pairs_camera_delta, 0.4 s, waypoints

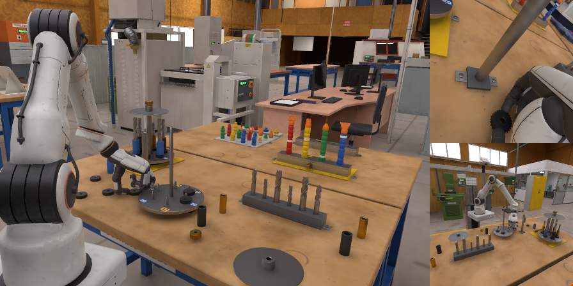R -294 189 1261, -3 96 28, 93 -8 36, 17, tips 24 39 154, 25 93 156, 9 61 97, -14 57 87, -30 57 78. Base. Camera 539, 3 -96 -28

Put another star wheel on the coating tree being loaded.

position x=+2 y=-19 z=-10 rotation rx=-0.2 ry=+2.4 rz=+0.6 grip=-15 thumb thumb_x=+1 thumb_y=+10 thumb_z=-3 index index_x=+2 index_y=-10 index_z=-4 middle middle_x=+0 middle_y=+1 middle_z=-6 ring ring_x=+0 ring_y=+2 ring_z=-6 little little_x=-1 little_y=+2 little_z=-5 | base forward=+0 left=+0 turn_left=+0.0
